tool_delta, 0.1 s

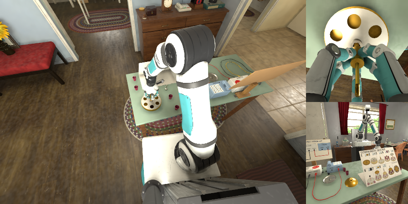R -13 737 510, 0 100 0, -39 0 -92, 17, tips 0 -16 145, 16 -6 145, 10 14 145, -10 13 146, -15 -5 145. Base. Camera 837, 0 85 53, 100 0 0

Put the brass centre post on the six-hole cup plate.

R500499507500500500485t500518489i476512482m484479482r519479480l526505482
